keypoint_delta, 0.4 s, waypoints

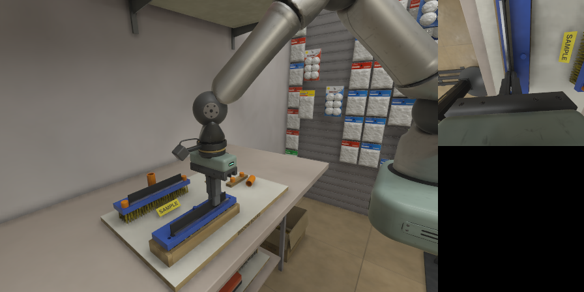R -22 272 464, 0 100 0, -76 0 65, 2. Camera 358, -1 28 96, 100 4 0

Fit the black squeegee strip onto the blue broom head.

R503500504497500503504500498
